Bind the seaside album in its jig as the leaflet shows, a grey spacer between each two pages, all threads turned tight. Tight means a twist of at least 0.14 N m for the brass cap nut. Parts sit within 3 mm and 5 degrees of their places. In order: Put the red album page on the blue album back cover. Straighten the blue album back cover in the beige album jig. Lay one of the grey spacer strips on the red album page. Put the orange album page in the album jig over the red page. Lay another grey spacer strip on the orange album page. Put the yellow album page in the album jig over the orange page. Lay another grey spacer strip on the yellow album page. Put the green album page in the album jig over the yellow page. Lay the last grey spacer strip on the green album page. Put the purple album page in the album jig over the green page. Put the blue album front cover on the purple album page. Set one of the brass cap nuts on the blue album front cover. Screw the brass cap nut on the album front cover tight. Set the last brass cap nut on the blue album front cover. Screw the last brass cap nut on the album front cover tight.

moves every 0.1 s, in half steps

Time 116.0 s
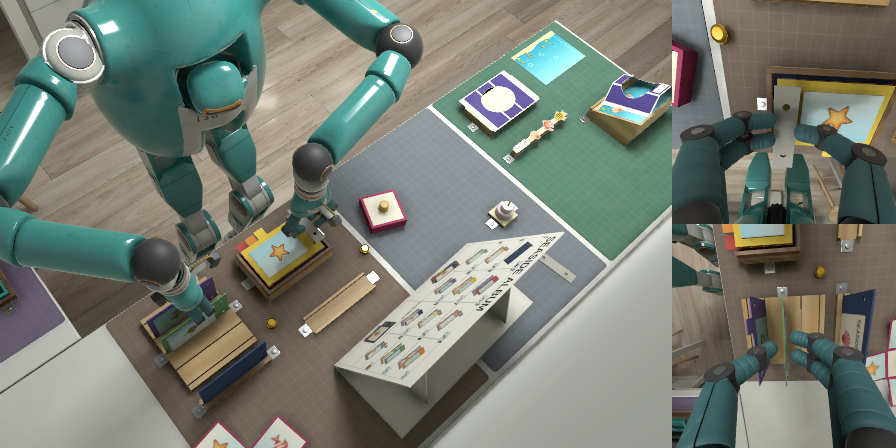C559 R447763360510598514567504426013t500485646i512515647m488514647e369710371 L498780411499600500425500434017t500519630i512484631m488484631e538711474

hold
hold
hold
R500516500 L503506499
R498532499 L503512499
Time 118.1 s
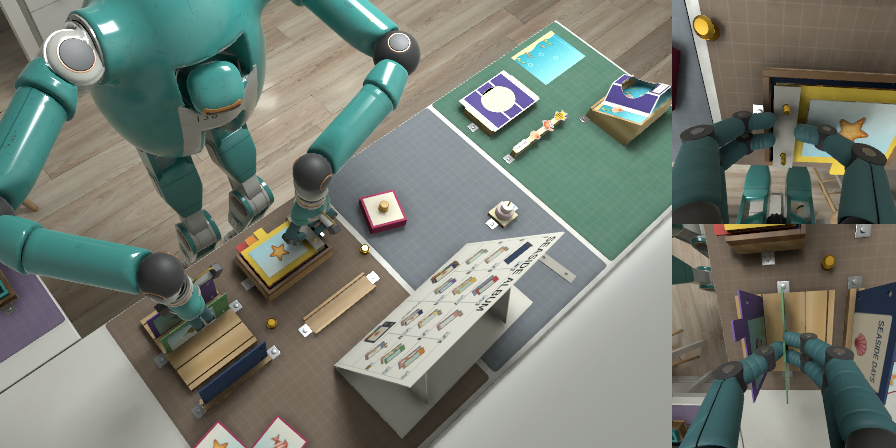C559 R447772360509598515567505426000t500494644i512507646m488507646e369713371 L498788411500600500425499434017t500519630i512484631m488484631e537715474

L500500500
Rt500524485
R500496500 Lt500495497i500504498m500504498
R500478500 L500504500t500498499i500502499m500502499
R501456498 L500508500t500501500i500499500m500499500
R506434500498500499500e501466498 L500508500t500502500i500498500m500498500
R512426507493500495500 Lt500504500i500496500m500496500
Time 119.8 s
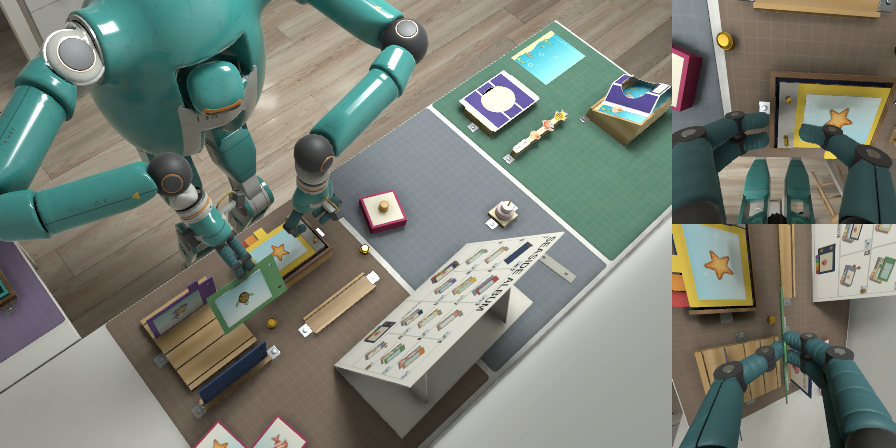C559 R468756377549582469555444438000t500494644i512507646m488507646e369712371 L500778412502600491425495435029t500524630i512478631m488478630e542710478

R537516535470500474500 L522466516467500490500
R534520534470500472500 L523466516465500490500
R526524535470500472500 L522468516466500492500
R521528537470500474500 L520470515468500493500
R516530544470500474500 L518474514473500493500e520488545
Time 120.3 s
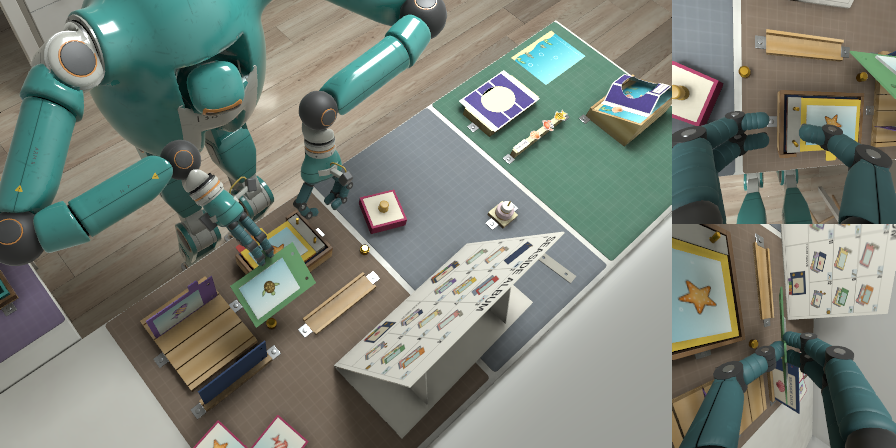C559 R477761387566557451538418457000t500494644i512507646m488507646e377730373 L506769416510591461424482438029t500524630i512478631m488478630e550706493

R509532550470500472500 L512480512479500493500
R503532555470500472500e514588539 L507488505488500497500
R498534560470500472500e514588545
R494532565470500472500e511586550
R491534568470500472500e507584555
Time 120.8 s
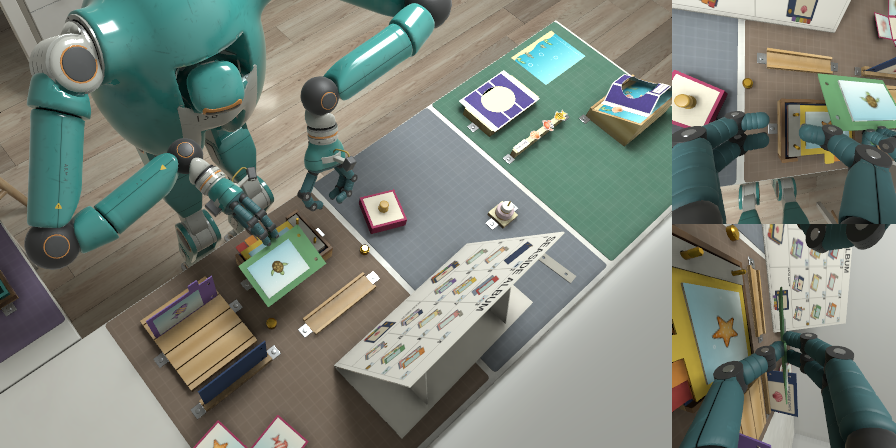C559 R477770402576525439515403480000t500494644i512507646m488507646e381754383 L508766417512587452423478440029t500524630i512478631m488478630e552704498

R491528568470500472500e509572556
R492528566471500475500
R496524555476498479500
R499520539481498483500
R500510520489500489500
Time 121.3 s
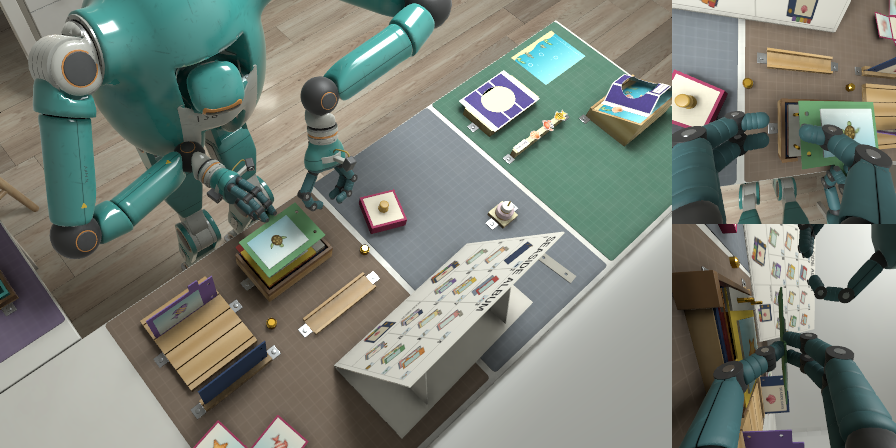C559 R476776418578494437495400502000t500494644i512507646m488507646e383769396 L508766417513587452423478440029t500524630i512478631m488478630e552704498

hold
hold
hold
hold
R501508498
R501516498497500501500t500523486i500480489m500480489
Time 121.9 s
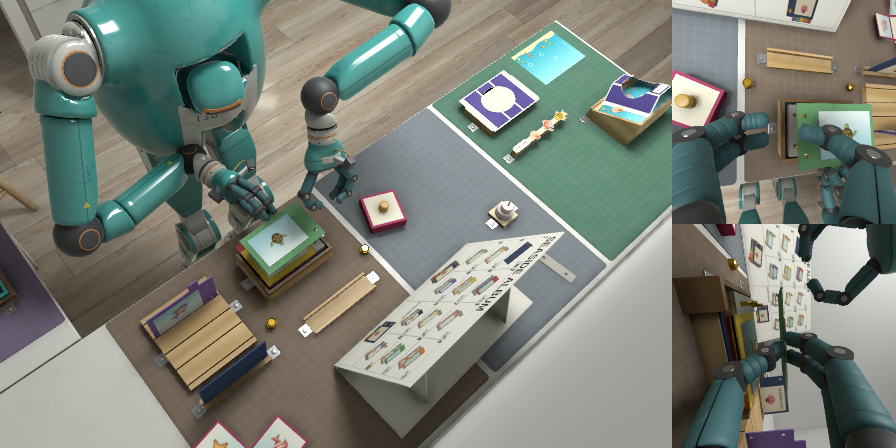C559 R476778418577492437493400504000t500494644i512507646m488507646e383770397 L508766417512587452423478440029t500524630i512478631m488478630e552704498

R501520498497502501500
R501520498498502499500
R501520498e505502504
R501518498
R501510498
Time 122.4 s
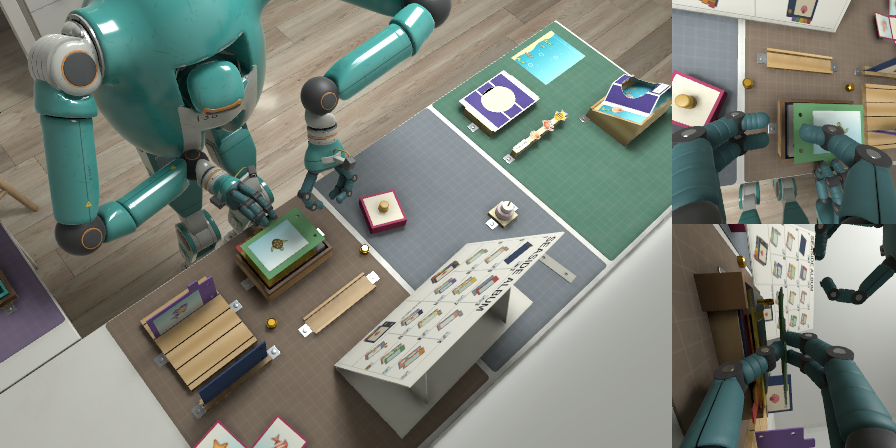C559 R476783418577491437493400505000t500494644i512507646m488507646e384771399 L508766417513587452423478440029t500524630i512478631m488478630e552704498

hold
hold
hold
R500506500499502502500
R500510500500502504500
R500510500505500509500
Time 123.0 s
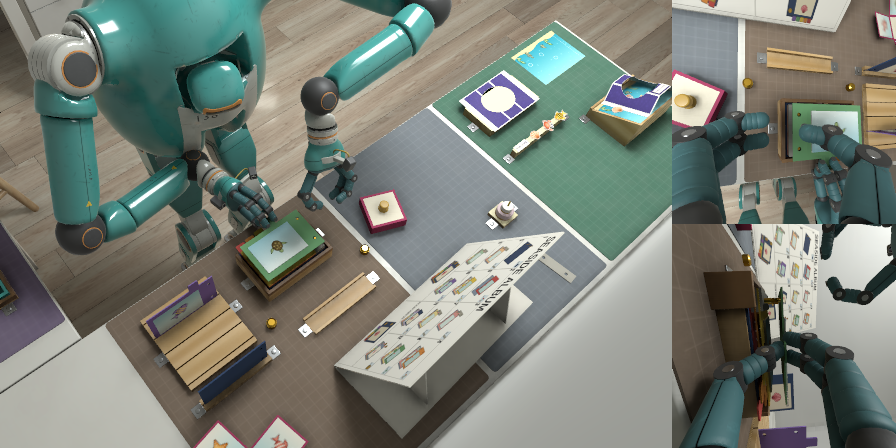C559 R476784418577493436495400505000t500494644i512507646m488507646e383772399 L508766417512587452423478440029t500524630i512478631m488478630e552704498

R500506500510500513500
R500506500515500517500
R500508500517500520500
R500510500517500522500e504492491
R500510500517500522500e507492490
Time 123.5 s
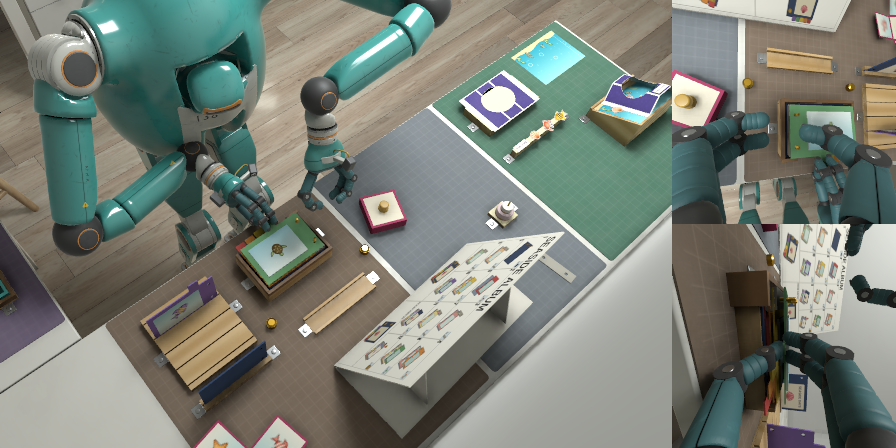C559 R476787418576515437512401491000t500494645i512507646m488506646e383771398 L508766417513587452423478440029t500524630i512478631m488478630e552704498

R500508500516500520500e505494493
R500508500513500514500t500518490i500484492m500485493e504498495
R500504500508500508500t500517491i500486493m500487494e503498497
hold
Rt500519490m500486493
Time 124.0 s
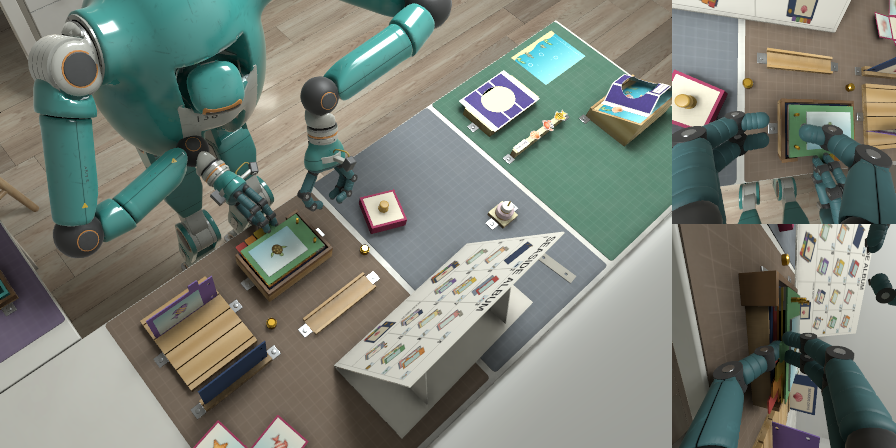C559 R476788418574526438521404484000t500493645i512506646m488506646e384770397 L508766417513587452423478440029t500524630i512478631m488478630e552704498

R500502500t500520489i500485493m500485493
Rt500516492i500488495m500489495 L506500502t500503499i500497499m500497500
Rt500505498i500496499m500496499 L531500515502496496500
Rt500499500i500501500m500501500 L559500529500492494500i500498500
Rt500498500i500502500m500502500 L582500541501490492500
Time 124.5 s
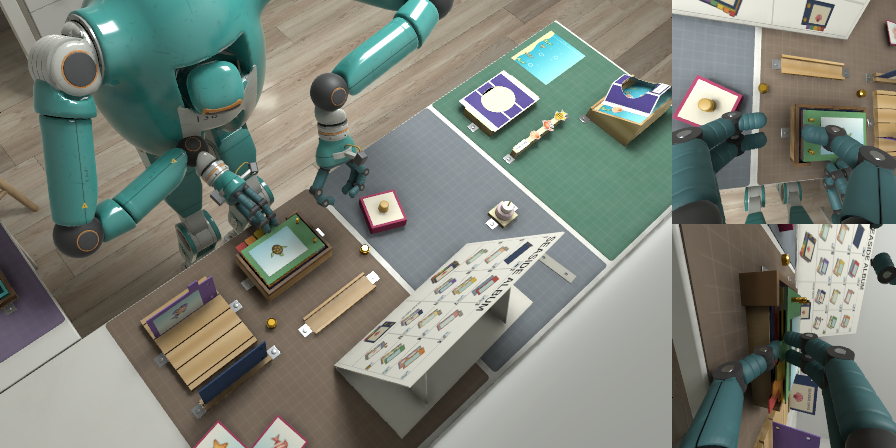C559 R476788418574526439521404484000t500492646i512508646m488508646e383770397 L514766420516586452424480438034t500526629i512475630m488475630e554704503

Rt500497499i500503499m500503499 L593498546503488493500
Rt500496500i500504500m500504500 L597498548503486493500e514478575
R500500500t500494500i500505500m500505500 L596498545503486493500
R490500509500496500500t500493501m500504501 L595498547503488493500
R478500517500492500500t500493501 L597498548503488493500
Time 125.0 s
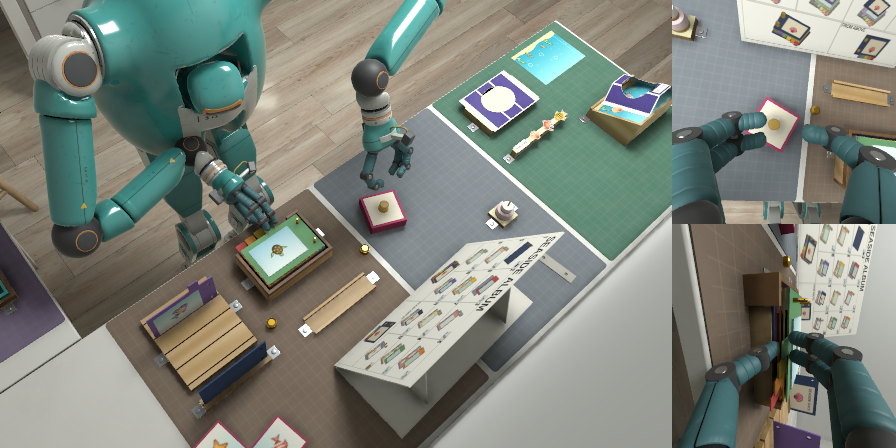C559 R475789419575527440521404484011t500485645i512514646m488513646e383770397 L543766434528586458431487428034t500526629i512475631m488475630e558699523

R472500521500492500500 L597498548504488491500
R474498521500492500500t500500499 L598498546504486491500
R480486511494494493500t500502500i500500501 L595500547504486491500e494484550
R486472498489496485500 L597500548501488492500e491482546
R486456487487498479500e485482485 L598496546501488492500
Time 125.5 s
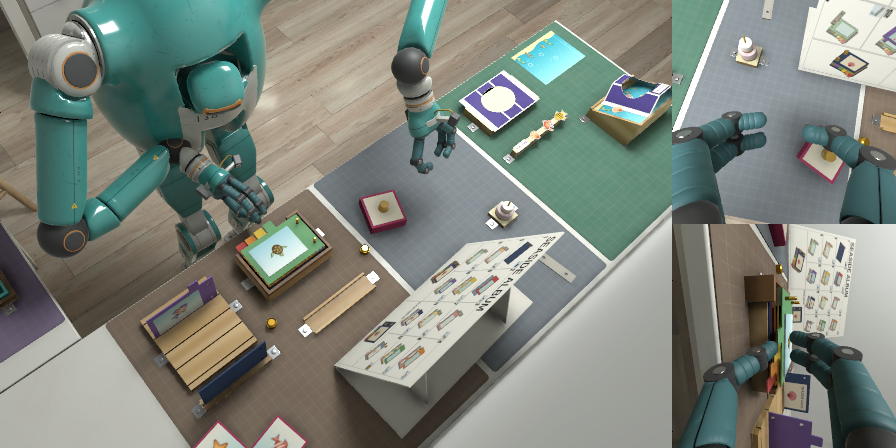C559 R469784422580518443515402490012t500485646i512514647m488514646e377769396 L570765447539584464440494420034t500526629i512475631m488475630e556695538

R483450478487498479500e481474477 L595498547504486491500
R494448452495502487500e482460464 L594498544504488491500
R506452424504506500500e487444453 L591500543503488493500
R519456408510506507500e492430447 L580498538501488492500
R525462404511506509500e497422446 L563502531502492494500
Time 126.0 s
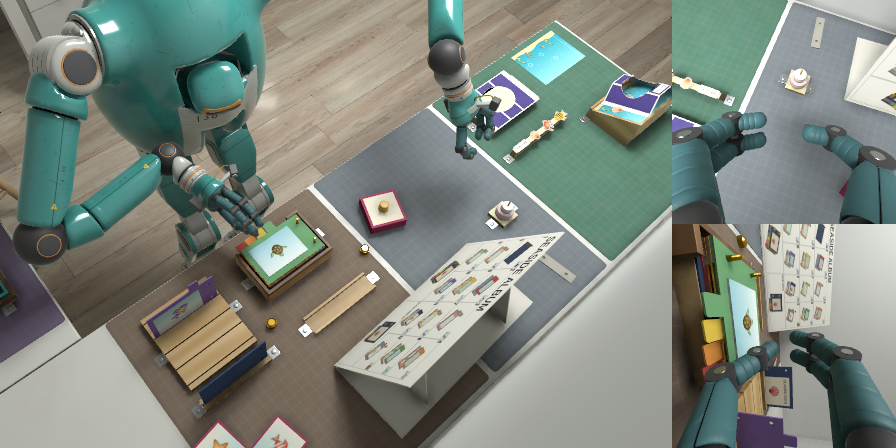C559 R470771404579515441511401489012t500485646i512514647m488514646e373756385 L593765459549582471449500414034t500526629i512475631m488475630e555694546

R522462403515506515500e496412448 L536500517502496496500
R516460405520506519500e491400450 L513498505
R506462418524506521500e487396460
R500464433527504522500
R491468449529502525500
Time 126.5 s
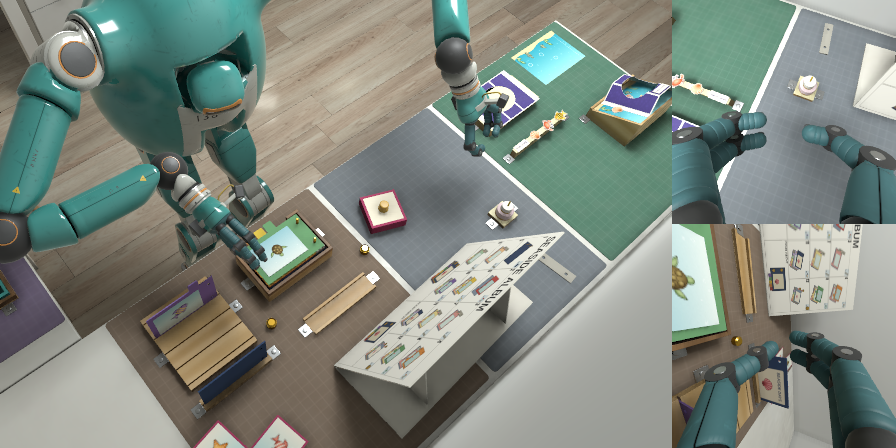C559 R472762383572541444528409469012t500485646i512514647m488514646e370730374 L596764461550582472450501414034t500526629i512475631m488475630e554694547

R485472459528500525500
R479472467528500525500
R477472473530502526500
R472474479529502525500
R469476485527502522500
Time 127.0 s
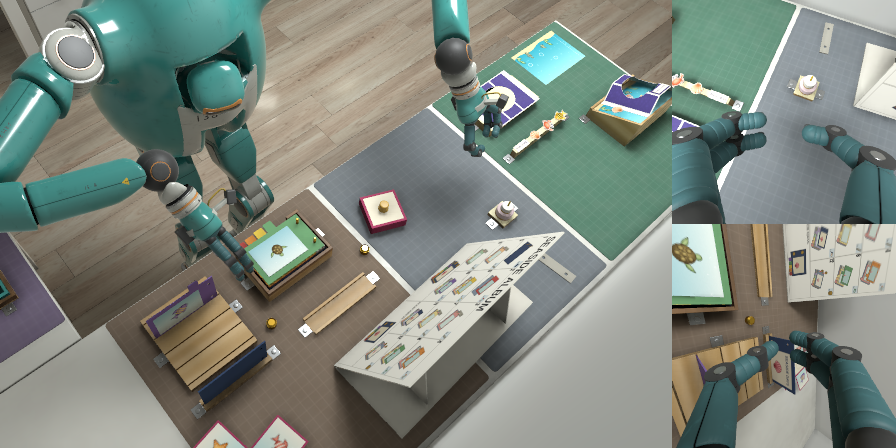C559 R466755375559568457546428448012t500485646i512514647m488514646e363707373 L596765461550582472450501414034t500526629i512475631m488475630e554694547

R476480485525500519500
R485482485518500514500
R493490491510500508500
hold
hold
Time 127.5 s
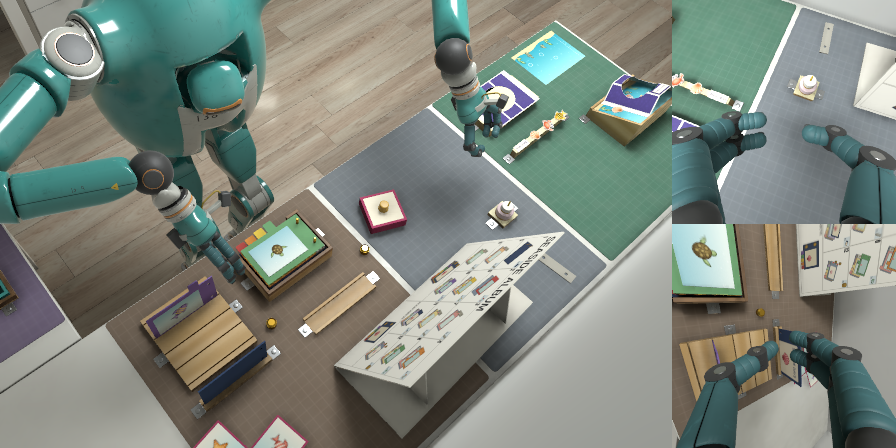C559 R463752373553578465552438441012t500485646i512514647m488514646e360699374 L596765461550582472450501414034t500526629i512475631m488475630e554694547

R499502502
hold
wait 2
R500502500
hold
hold
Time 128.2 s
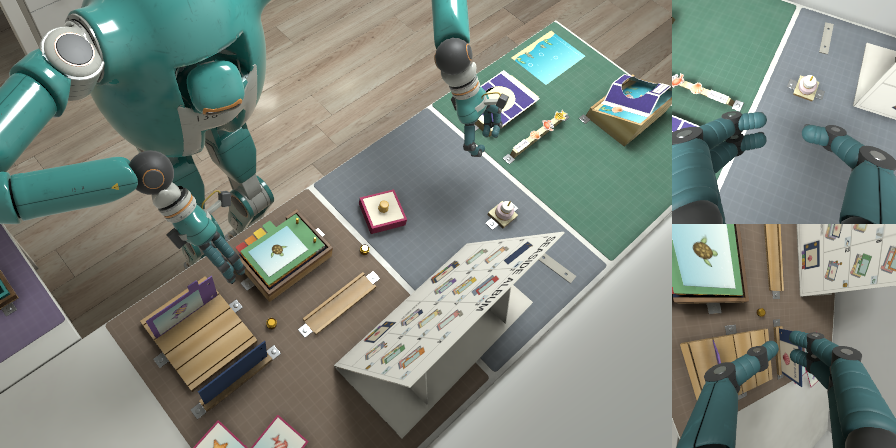C559 R463752373553578465552438441012t500485646i512514647m488514646e360700374 L596765461550582472450501414034t500526629i512475631m488475630e554694547

hold
B503502498
B511507493
B523513485
B535520478
B544526473
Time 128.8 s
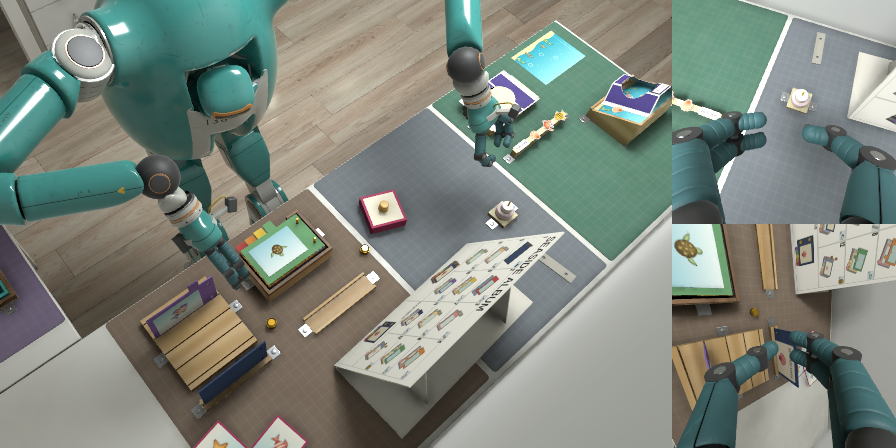C559 R467752369552577463549438439012t500485646i512514647m488514646e365700373 L604764451549582470446501416034t500526629i512475631m488475630e566694538

R505502498 B550530469
B553531467
B553530467
B549527470
B542524474
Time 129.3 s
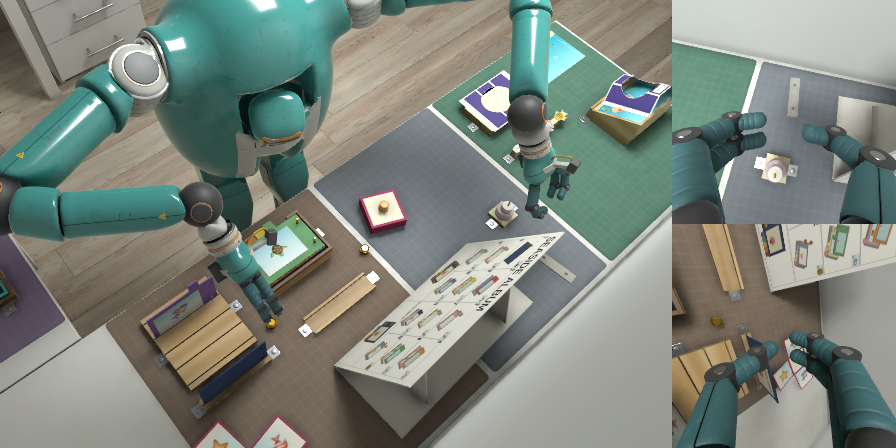C559 R483753353546578457542438434012t500485646i512514647m488514646e380700370 L628765418545582464437501423034t500526629i512475631m488475630e600694510

B532519479
B521513486
B509505494
hold
hold
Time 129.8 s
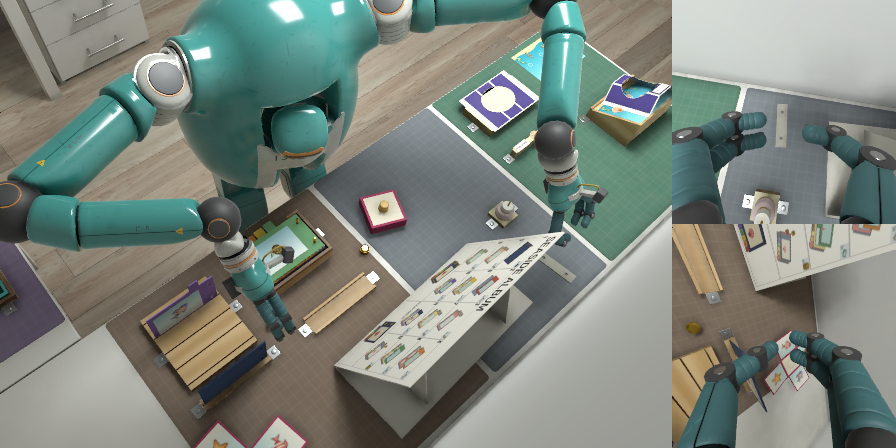C559 R487753346544578455539438432012t500485646i512514647m488514646e386700368 L636765405543582463433501425034t500526629i512475631m488475630e611694498

hold
hold
hold
hold
hold
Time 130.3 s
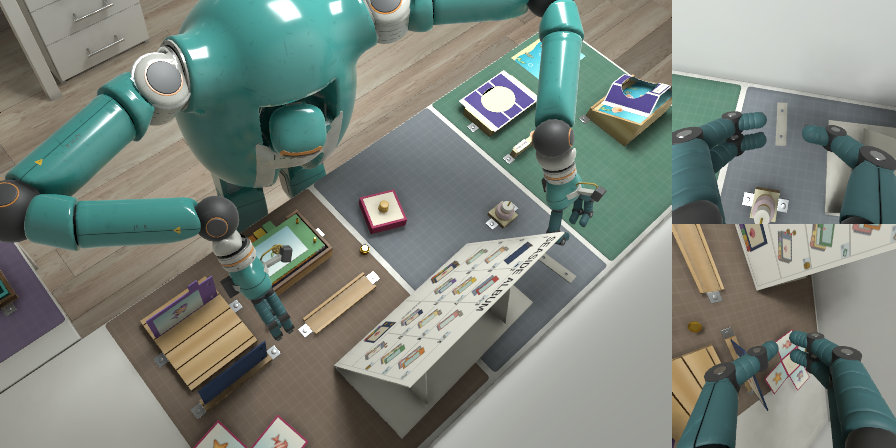C559 R487752347545578455539438432012t500485646i512514647m488514646e386700368 L635765406543582462433501425034t500526629i512475631m488475630e611694499

hold
hold
L502512500507500507500
L504524499513500515500
L504534499518500522500
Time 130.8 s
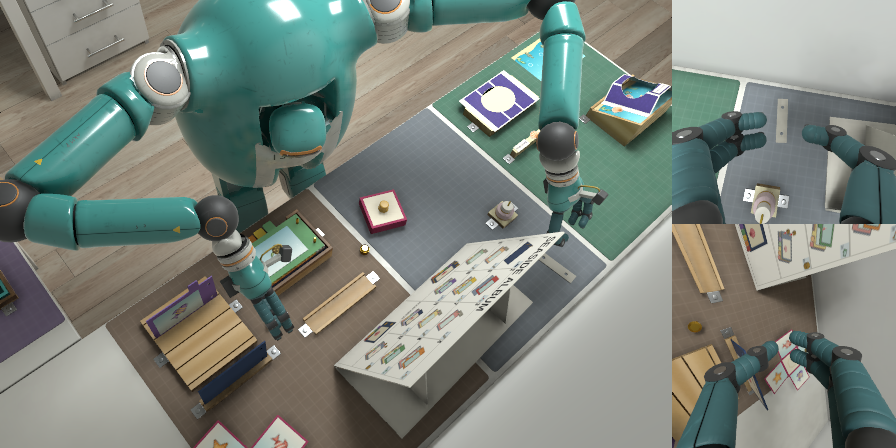C559 R487752347545578455539438432012t500485646i512514647m488514646e386700368 L635767406539586466433501425034t500526629i512475631m488475630e611694497

L504538499522500525500
L504540499524500525500
L507542497524500525500
L507542497523498527500
L504542499523498527500
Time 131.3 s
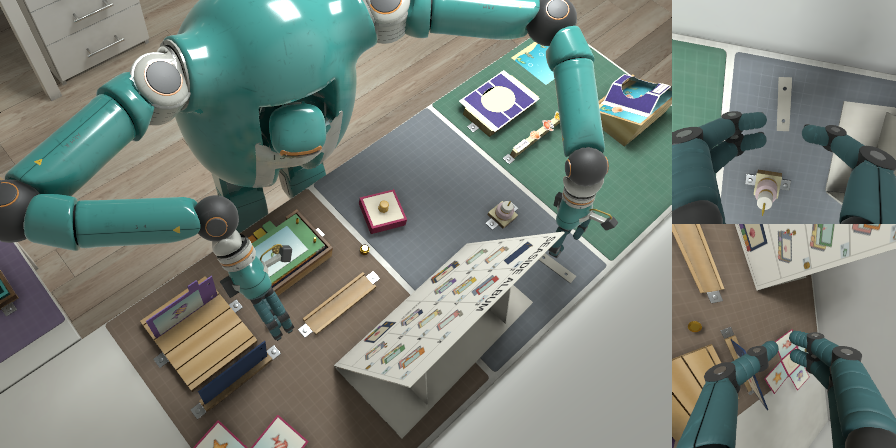C559 R487752347545578455539438432012t500485646i512514647m488514646e386700368 L636778406517598486434501425034t500526629i512475631m488475630e611700484

L504546499522500525500
L504552499518500522500
L502556498511500515500
L502552500507500505500
L502532500
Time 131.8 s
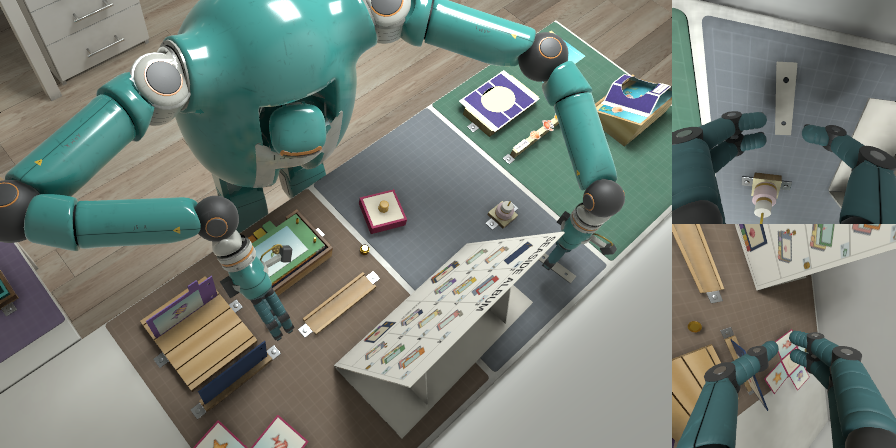C559 R487752347545578455539438432012t500485646i512514647m488514646e386700368 L636792406500600500434500425034t500526629i512475631m488475630e608711471

hold
L500500500
hold
L500504500
L500516498
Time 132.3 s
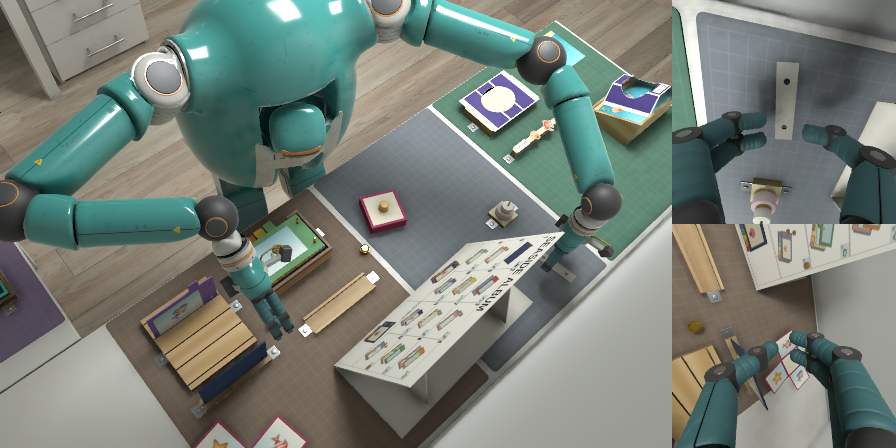C559 R487752347545578455539438432012t500485646i512514647m488514646e386700368 L636794406500600500434500425034t500526629i512475631m488475630e608711471

L501528496
L501530496
L503524496
L500520498
L500516500
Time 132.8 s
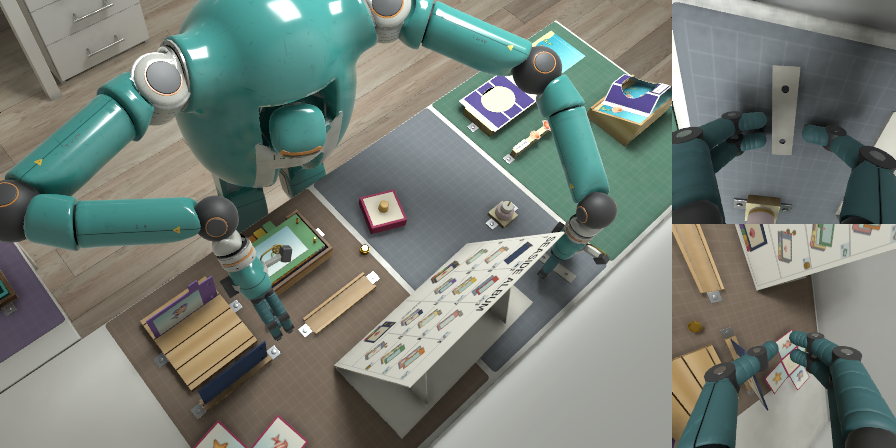C559 R487752347545578455539438432012t500485646i512514647m488514646e386700368 L636801405500600500434500425034t500526629i512475631m488475630e607716468

L500510502
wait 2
L500504500i500499501
L500506500m500500501
Lt500499501
L500506500500500502500i500498501
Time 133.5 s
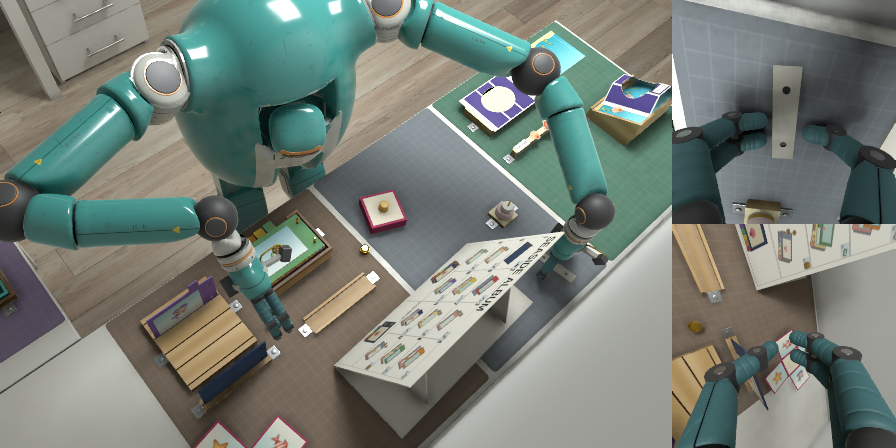C559 R486752347545578455539438432012t500485646i512514647m488514646e386700368 L637801405501600500434501425034t500526629i512476630m488475630e607716468

hold
hold
Lt500496501i500503501m500504501
L500508500t500495500i500504500
Lm500505500
Li500505500m500505500
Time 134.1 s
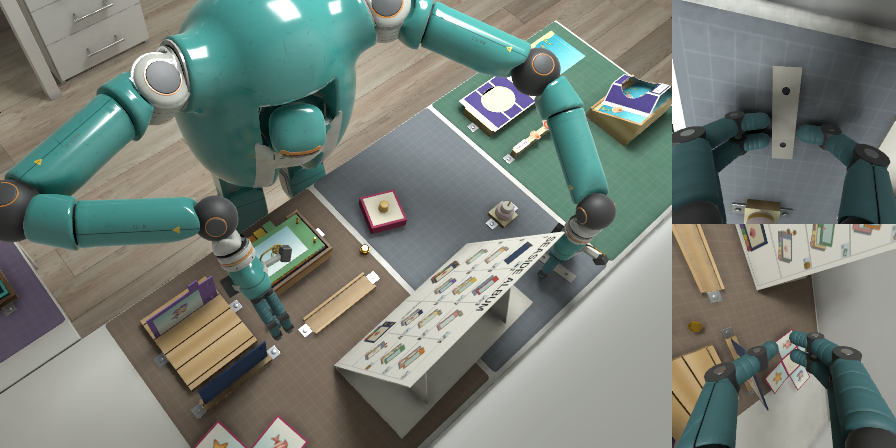C559 R486752347545578455539438432012t500485646i512514647m488514646e386700368 L637801405500600500434500425027t500522629i512478630m488478630e607717468

Lt500498500
Li500504501m500504501
Lt500498501i500504501m500504501
Lt500497501i500504501m500504501
Lt500501501i500504501m500504501
Lt500500499i500501500m500501500
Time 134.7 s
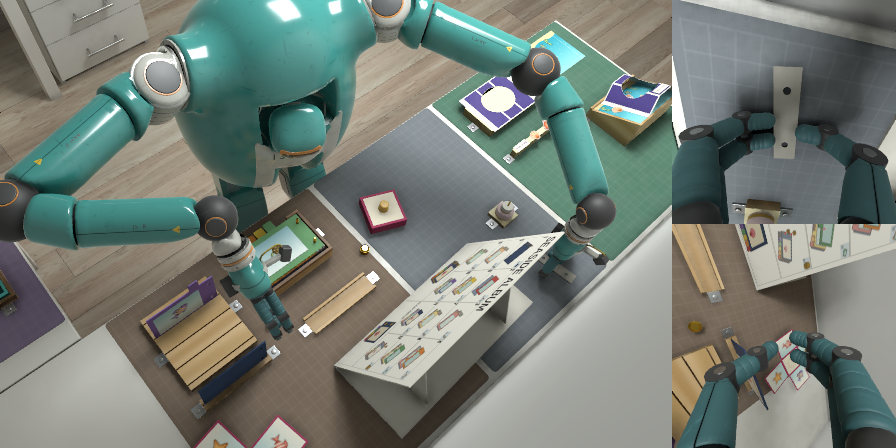C559 R486752347545577455539438432012t500485646i512514647m488514646e386700368 L637801405500600500434500425019t500520630i512484631m488485631e607716468

Lt500498499i500501499m500502499
Lt500497499m500501499
Lt500496499i500502500m500502500
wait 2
L498500500m500503499
L498492500i500503499
L500484500
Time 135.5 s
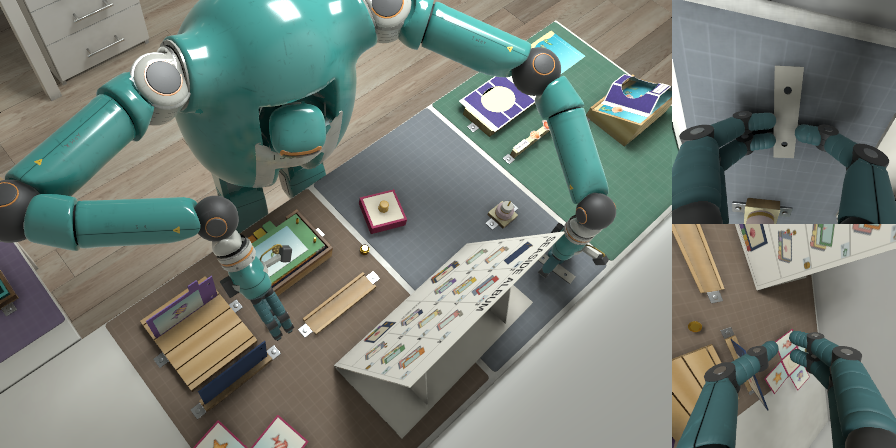C559 R487753347545578455539438432012t500485646i512514647m488514646e386700368 L636801405500600500434500425018t500519629i512484630m488484630e607716468

L500478500t500496499i500503499m500504499
L500466502t500495498
L500454502498500498500
L495436505495500493500t500494497i500505498m500505498
L491424513490500488500e516438554
